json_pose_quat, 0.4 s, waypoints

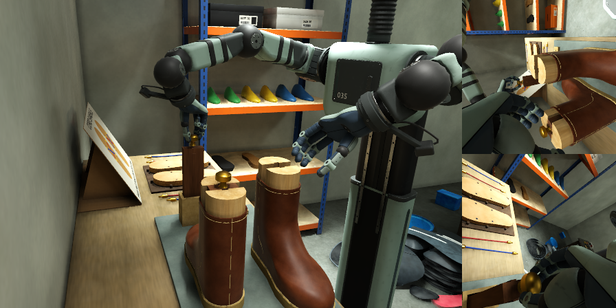R 541 -189 1067, -1 1 -100, -92 -39 1, 23, tips 13 22 104, 20 58 105, 5 57 105, -8 36 47. L 545 231 1123, 65 -18 -74, 33 94 6, 51, tips 13 -8 104, 18 -71 105, 3 -71 106, -10 -72 102. Base. Camera 987 601 1325, -56 -77 -32, -82 58 3
{"right": {"position": [0.541, -0.189, 1.067], "rotation": [0.002, -0.832, 0.554, 0.008], "gripper": 0.023, "thumb": [0.013, 0.022, 0.104], "index": [0.020, 0.058, 0.105], "middle": [0.005, 0.057, 0.105], "ring": [-0.008, 0.036, 0.047]}, "left": {"position": [0.545, 0.231, 1.123], "rotation": [0.358, 0.167, 0.918, -0.031], "gripper": 0.051, "thumb": [0.013, -0.008, 0.104], "index": [0.018, -0.071, 0.105], "middle": [0.003, -0.071, 0.106], "ring": [-0.010, -0.072, 0.102]}, "base": [0.000, 0.000, 0.000]}

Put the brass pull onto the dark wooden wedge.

{"right": {"position": [0.541, -0.188, 1.065], "rotation": [0.002, -0.812, 0.583, 0.008], "gripper": 0.008, "thumb": [0.014, 0.037, 0.100], "index": [0.019, 0.051, 0.103], "middle": [0.005, 0.050, 0.103]}, "left": {"rotation": [0.355, 0.167, 0.919, -0.027], "gripper": 0.050, "index": [0.018, -0.071, 0.106], "ring": [-0.010, -0.071, 0.102]}}
